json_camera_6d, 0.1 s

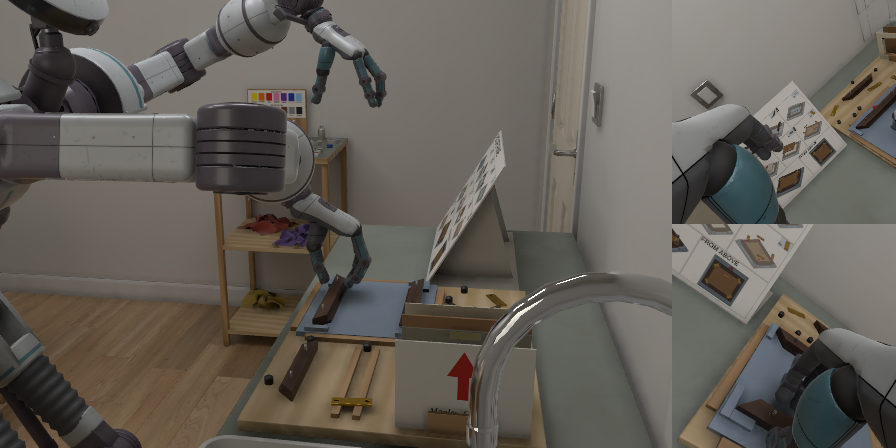R 3 100 1443, 2 97 25, 98 3 -20, 31, tips 22 32 153, 30 84 155, 6 84 154. L 21 -281 1644, 2 96 29, -90 -11 42, 119, tips 21 14 152, 30 -130 154, 6 -130 154. Base. Camera 574, -2 -96 -29
{"right": {"position": [0.003, 0.100, 1.443], "rotation": [0.204, -0.250, 0.946, 0.979, 0.035, -0.202], "gripper": 0.031, "thumb": [0.022, 0.032, 0.153], "index": [0.030, 0.084, 0.155], "middle": [0.006, 0.084, 0.154]}, "left": {"position": [0.021, -0.281, 1.644], "rotation": [-0.434, 0.270, -0.860, -0.901, -0.109, 0.420], "gripper": 0.119, "thumb": [0.021, 0.014, 0.152], "index": [0.030, -0.130, 0.154], "middle": [0.006, -0.130, 0.154]}, "base": [0.000, 0.000, 0.000]}

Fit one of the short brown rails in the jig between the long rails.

{"right": {"position": [0.026, 0.089, 1.424], "rotation": [0.204, -0.254, 0.945, 0.979, 0.031, -0.203], "gripper": 0.032, "thumb": [0.021, 0.032, 0.153], "index": [0.030, 0.084, 0.155], "middle": [0.006, 0.084, 0.154]}, "left": {"position": [0.020, -0.281, 1.644], "rotation": [-0.434, 0.270, -0.860, -0.901, -0.108, 0.420], "gripper": 0.119, "thumb": [0.021, 0.013, 0.152], "index": [0.030, -0.130, 0.154], "middle": [0.006, -0.130, 0.154]}, "base": [0.000, 0.000, 0.000]}
